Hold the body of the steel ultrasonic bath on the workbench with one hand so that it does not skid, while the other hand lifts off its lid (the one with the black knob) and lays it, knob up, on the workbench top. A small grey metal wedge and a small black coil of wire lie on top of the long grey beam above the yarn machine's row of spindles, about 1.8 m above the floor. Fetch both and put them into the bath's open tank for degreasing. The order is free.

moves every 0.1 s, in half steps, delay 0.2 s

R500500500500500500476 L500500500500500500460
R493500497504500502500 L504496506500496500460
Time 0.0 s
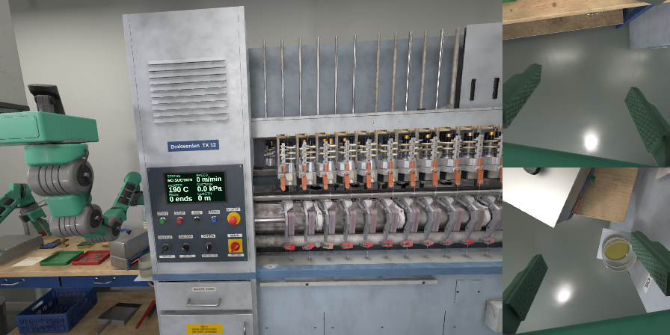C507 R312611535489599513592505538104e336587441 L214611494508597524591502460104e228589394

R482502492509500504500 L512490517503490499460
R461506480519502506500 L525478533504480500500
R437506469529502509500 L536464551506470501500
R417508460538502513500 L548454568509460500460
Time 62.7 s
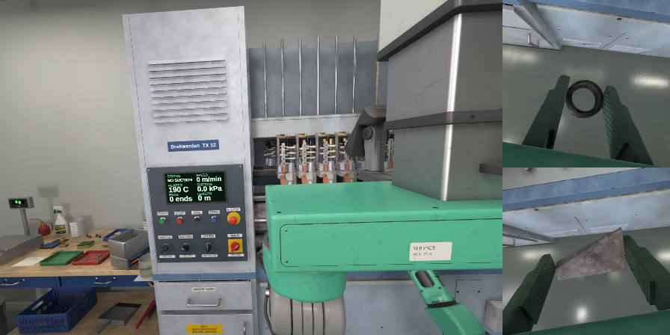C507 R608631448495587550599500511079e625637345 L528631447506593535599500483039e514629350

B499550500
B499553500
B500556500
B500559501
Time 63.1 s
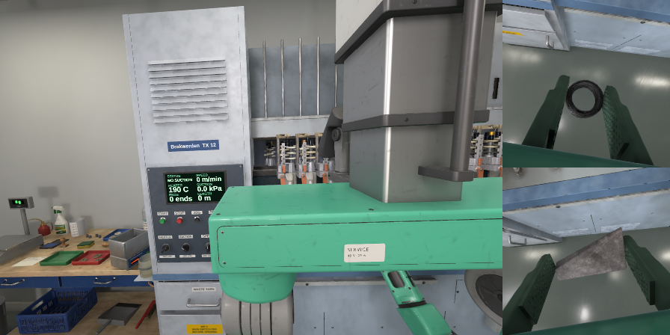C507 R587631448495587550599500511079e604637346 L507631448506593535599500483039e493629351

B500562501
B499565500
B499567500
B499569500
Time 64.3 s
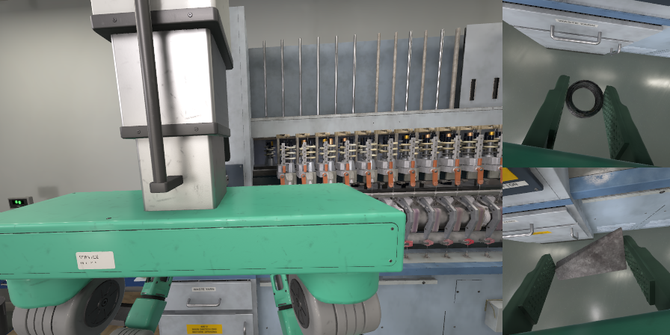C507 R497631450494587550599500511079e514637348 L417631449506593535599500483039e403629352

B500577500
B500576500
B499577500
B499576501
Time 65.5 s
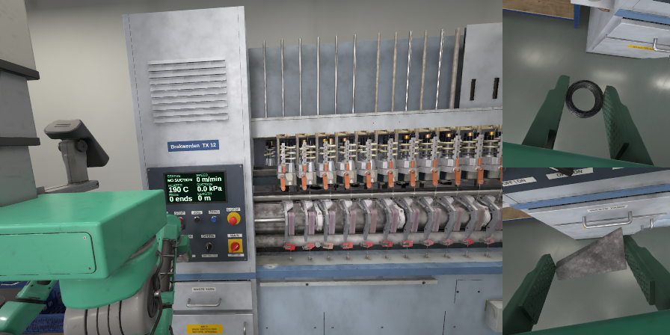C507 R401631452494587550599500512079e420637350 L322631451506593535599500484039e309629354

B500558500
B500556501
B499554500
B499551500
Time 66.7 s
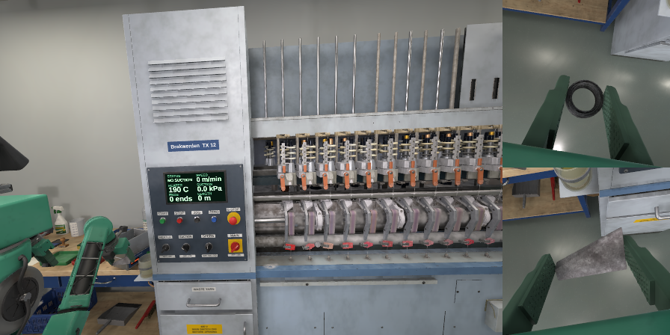C507 R341631453494587550599500512079e359637351 L261631451506593535599500484039e248629354

B500516500
B500512500
B500508500
B500504500
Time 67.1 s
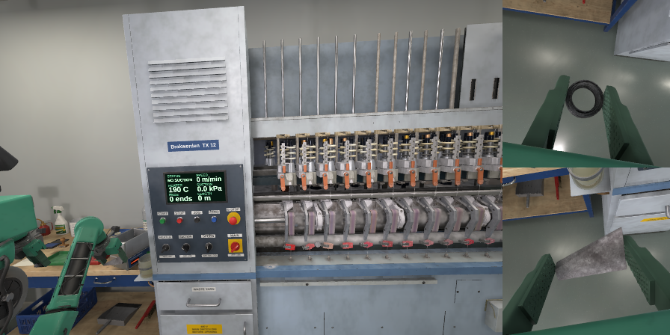C507 R333631453494587550599500512079e352637351 L253631452506593535599500484039e241629355

B503503500
B511507499
B522513497
B532519495
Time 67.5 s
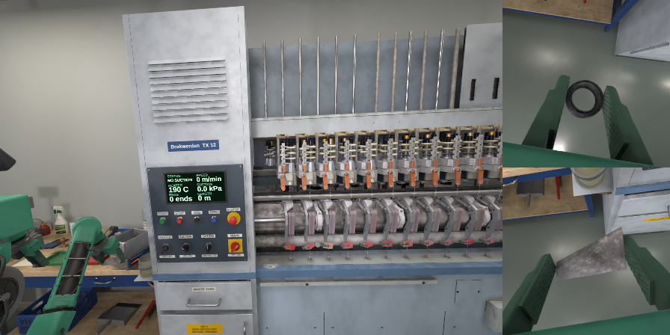C507 R331631456494587550599500512079e350637352 L252632454506593535599500484039e239629356

B540524494
B547528493
B553531492
L498498504 B555533492
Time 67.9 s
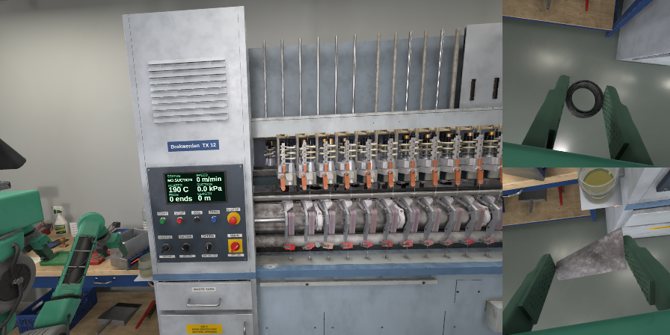C507 R325631470495587550599500510079e341637368 L245632470506593535598500482039e230630374

B557534492
B557534492
B554532492
B549529493
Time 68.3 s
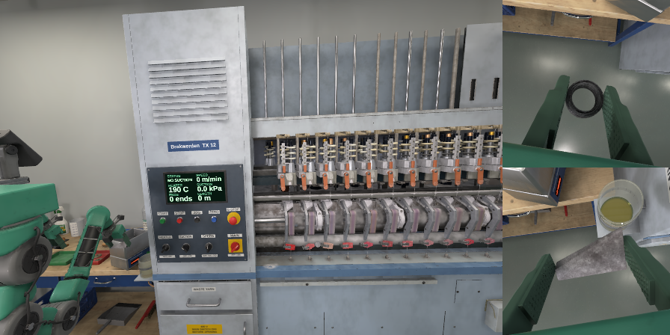C507 R314631495496587550600500508079e328637392 L234631497507593535598500480039e217630400

B543525494
B536521495
B526515496
B516510497
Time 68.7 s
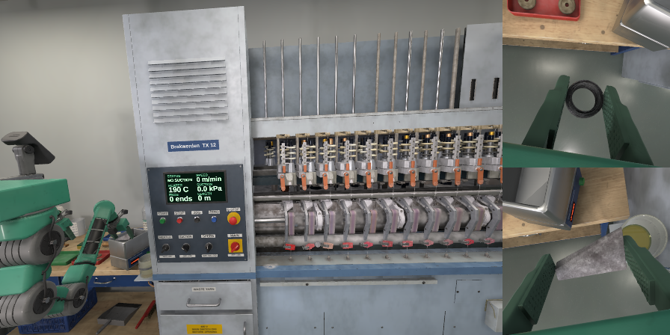C507 R306631514497587550600500506079e318637410 L226631518508593535598500478039e207629421

B507504499
hold
hold
hold
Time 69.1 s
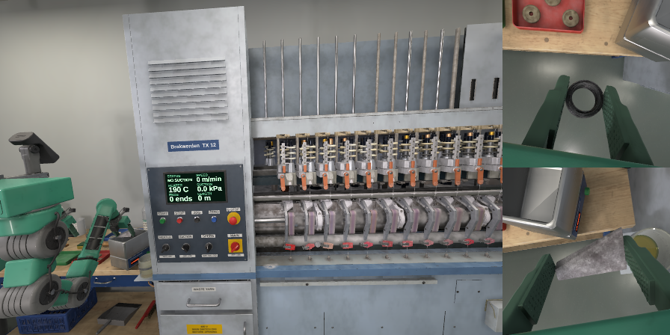C507 R304631518497587550600500505079e316637415 L225631522508593535597500478039e205629426

hold
hold
hold
R492502510500494500500 L504500508
R484504520498484498500 L510502518502502500500
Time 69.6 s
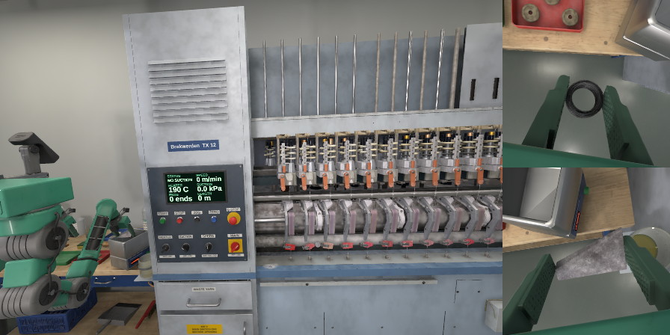C507 R305631518497587550600500505079e316637415 L225632522508593535597500478039e205630426

R470508538496472498500 L520504532502504500500
R457512551496462496500 L527504544504504498500
R451516561494454496500 L531504552504506498500
R447516563494450496500 L531504554504506498500
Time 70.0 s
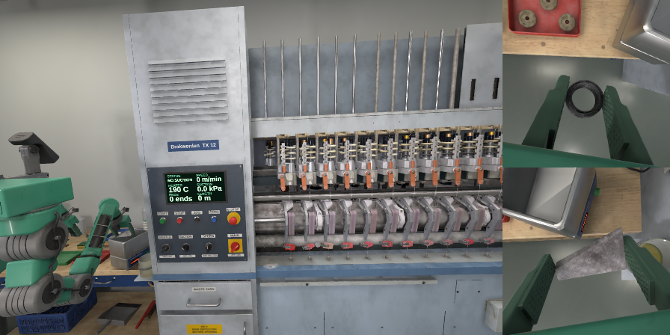C507 R299633525490588547597498523079e315635421 L228632528509593536597500476039e207629430

R447516565494450496500 L533506556504506498500
R447516563496450496500 L533506556504506498500
R447518563494450496500 L533506556504506498500
R449516563494450496500 L533506554506506498500
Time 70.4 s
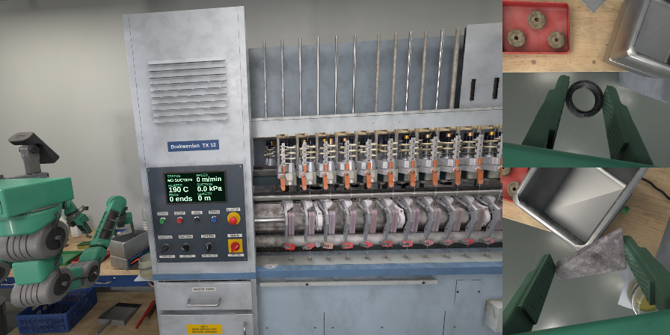C507 R287637539477591535581497559079e313628435 L236634540512592537596500471039e209628439

R449516563494450496500 L533506556506506500500
R449516563494450498500 L533506554504506500500
R451516561494452496500 L531506554504506498500
R455514557496456496500 L529504550504504498500
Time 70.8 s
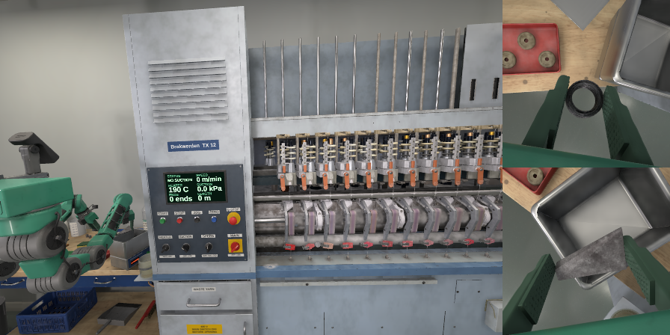C507 R278640551471593523559499581079e310617450 L242635550513591539595500467039e212625447

R465510542498466498500 L522504536504504498500
R478508526498476500500 L516502524
R490504512
hold
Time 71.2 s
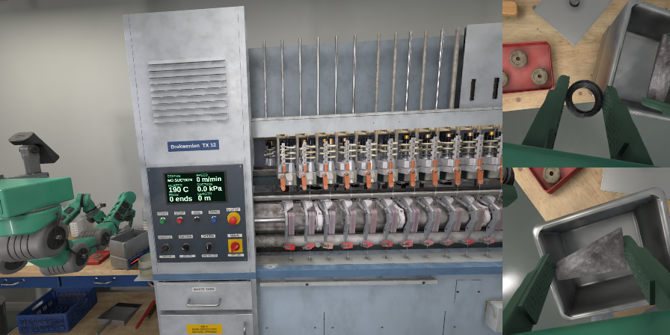C507 R271642560468594512537500593079e307605461 L246636558515590541594500465039e214623452

L500500500
L500500500
hold
R502504502
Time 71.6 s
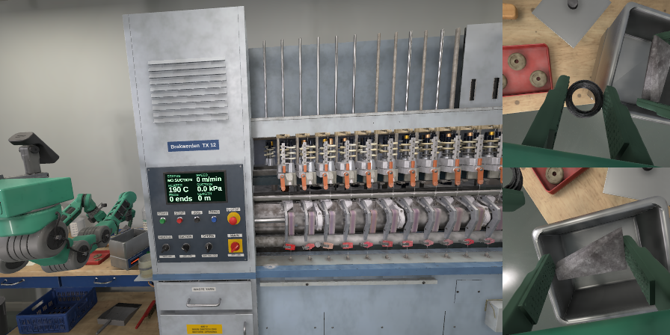C507 R270643560468594512536501593079e307604462 L247636559515590541594500465039e215623452

R500512502500500498500
R500528504
R498546504502498498500
R500564502
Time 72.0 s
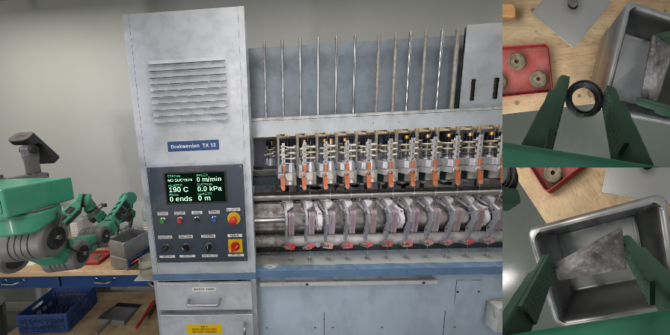C507 R270645561468594512536500593079e307605462 L247636559515590541594500465039e215623452

R500576500
R500578500
R500576500
R500566500
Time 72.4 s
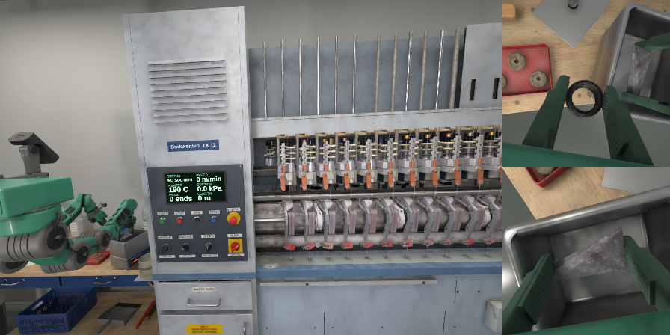C507 R270661561469594512535499594079e307610461 L247636559515590541594500465039e215623452

R500550500
R500534502
R502522502e500514500 Le500498500
R500512500
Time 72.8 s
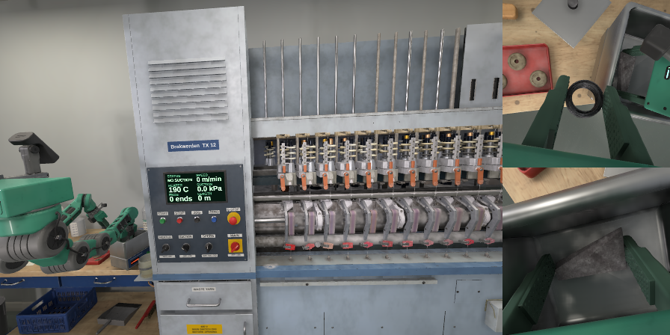C507 R270671561469594512535499594079e307613460 L247636559515590541594500465039e215623452

R500504500
R500500500500500500510
hold
hold
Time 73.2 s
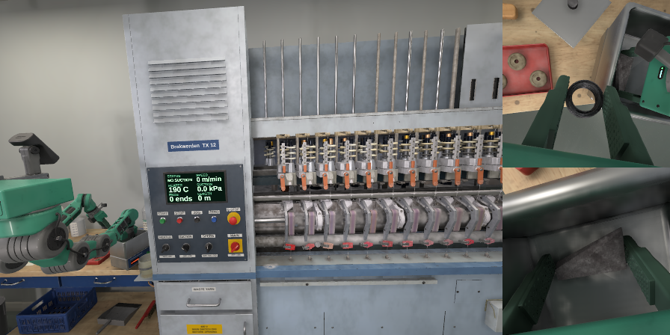C507 R270672561469594512535499594079e307614460 L247636559515590541594500465039e214623452

R500500500
hold
hold
R500494500
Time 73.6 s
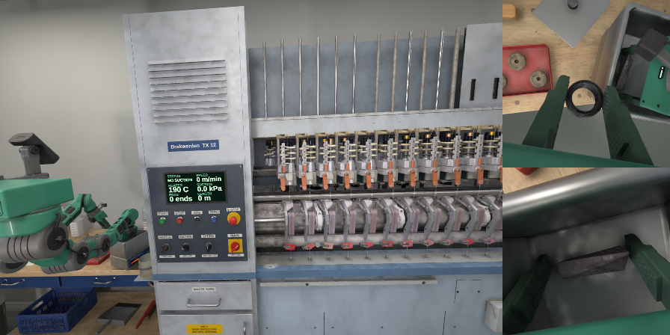C507 R270672561469594512535499594089e307614460 L247636559515590541594500465039e214623452

R500480500
R500456500
R500432500
R500414500
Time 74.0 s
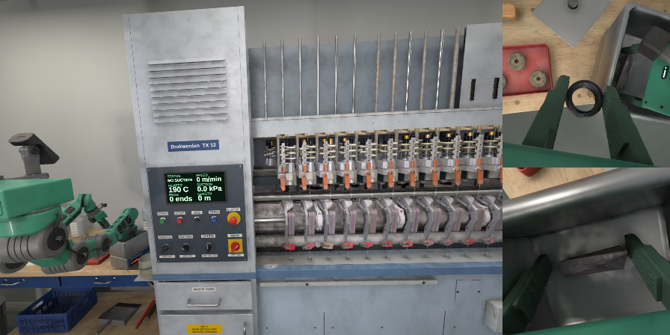C507 R270666561469594512535499594089e307614460 L247636559515590541594500465039e214623452

R500404500
R508406494
R522420484 L502500500
R546440469 L512504504
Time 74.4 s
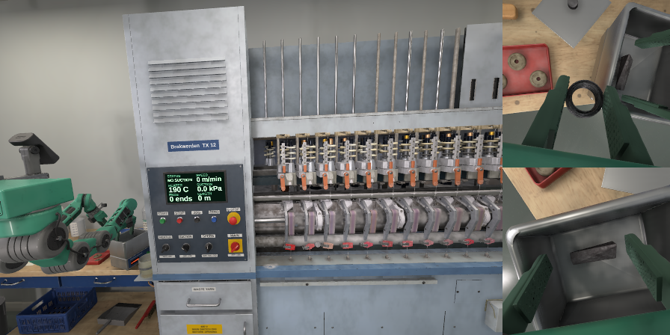C507 R271650561469594513535499594089e307609461 L247636559515590541594500465039e214623452

R571460455 L530506512
R589472443 L556510525
R595478439 L580514535
R595478439 L595518541500502500500
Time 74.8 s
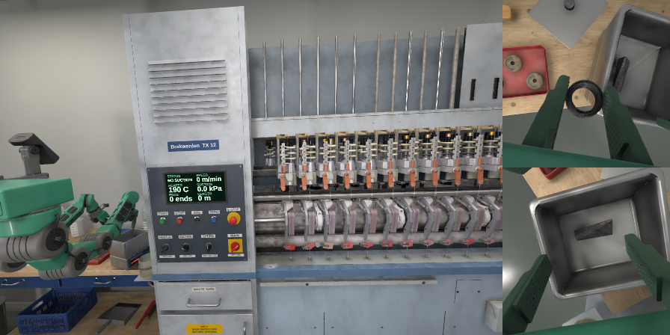C507 R283640552469594513535499594089e312612456 L252637561515590541594500465039e217621454

R593480441498500500500 L601518543
R579482449 L601518543
R558488463 L597518543502500500500
R532496478 L582514537
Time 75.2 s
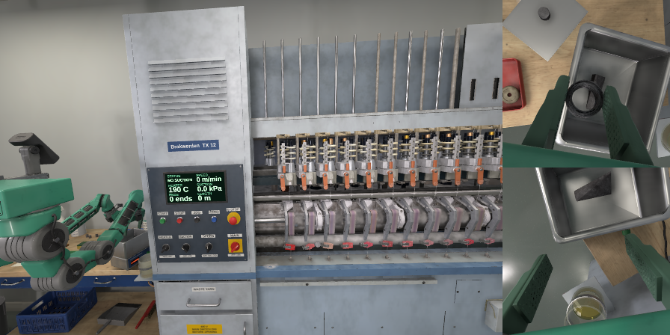C507 R301635540468594513535499593089e320617447 L272641570515590540593500464039e226613462

L558508527
R502500498 L534504514
hold
hold
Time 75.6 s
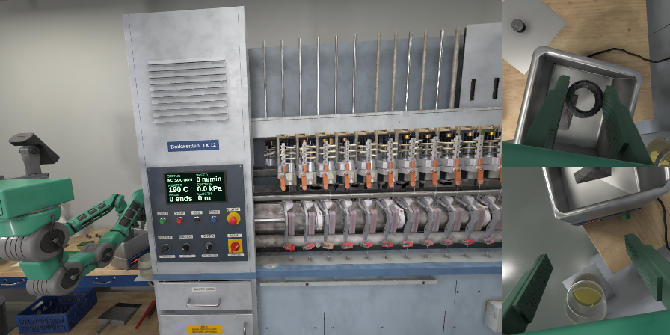C507 R306634538469594512535499594089e321617445 L285644576515590541593500464039e233605467

L500500500
hold
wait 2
L500506502
L502516506
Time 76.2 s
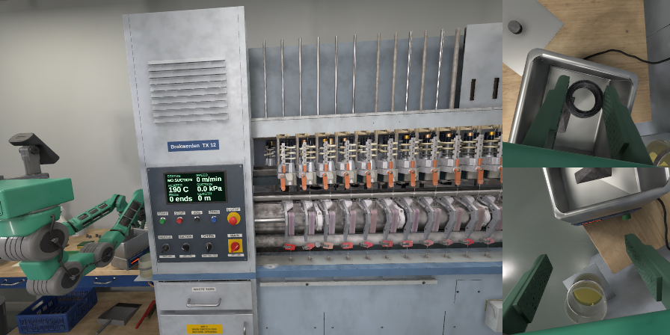C507 R306634538469594512535499594089e321616445 L285644576515590541593500464039e233605467

L502538506
L502556506
L500572502
L500578500
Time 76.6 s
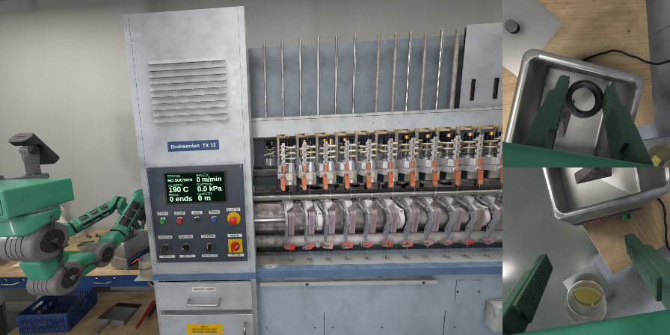C507 R306634538469594512535499594089e321616445 L286650577515590541593500464039e233606468

L500576500
L500572500
L500558500
L500544500
